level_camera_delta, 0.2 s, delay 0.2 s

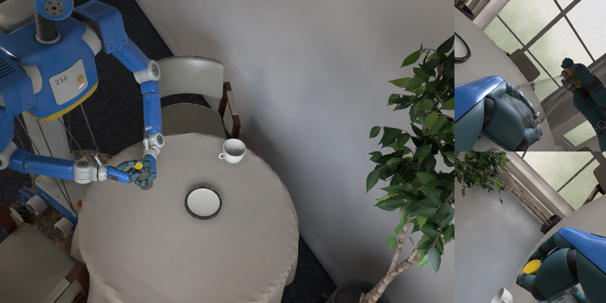R -144 1472 1070, 74 1 67, 67 6 -74, 0, tips 18 37 122, 17 60 122, 7 45 58. L -171 1565 1054, -68 0 -73, -73 -11 68, 5, tips 14 -35 120, 19 -59 121, 5 -50 115. Base. Camera 2402, 10 78 62, 99 -13 0

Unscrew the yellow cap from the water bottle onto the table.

R499498499500498499499t501541474i509455468m500500504 L500499506500514502495t510463481i501521492m500500501 B500500500
